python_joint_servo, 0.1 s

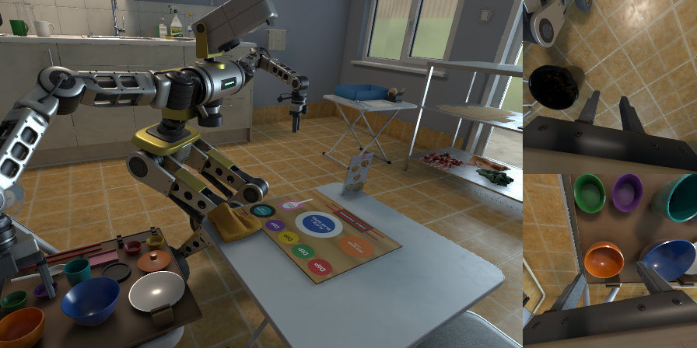R joints 71 117 -119 58 140 -50 -56, 46 -756 524, 22 -8 -97, 40 92 1, 91. L joints 47 105 -61 131 89 -73 29, 265 399 598, 0 0 -100, 0 100 0, 36. Torso joints 88. Base. Camera 605 -1009 1012, -31 86 -41, 93 35 4
right.servo_j([1.243, 2.034, -2.084, 1.015, 2.444, -0.870, -0.980])
right.gripper.move(0.091)
left.servo_j([0.816, 1.831, -1.068, 2.281, 1.554, -1.277, 0.498])
left.gripper.move(0.036)
torso.move(0.088)
base.move(0.000, 0.000, 0.000)

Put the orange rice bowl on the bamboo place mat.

right.servo_j([1.286, 2.023, -2.103, 0.971, 2.430, -0.889, -0.988])
